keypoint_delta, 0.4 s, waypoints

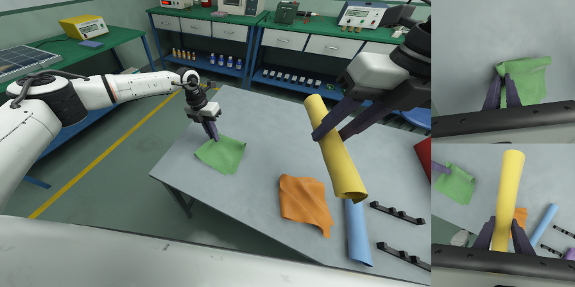R 261 253 219, -6 99 8, 99 7 -15, 38. L -4 466 394, 31 94 -10, 81 -32 -49, 11. Base. Head 8 52. Camera 1294, 0 79 62, 100 0 0

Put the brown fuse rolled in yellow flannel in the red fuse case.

R500499500509500498490499501 L500477489503501519511498515 B500500500
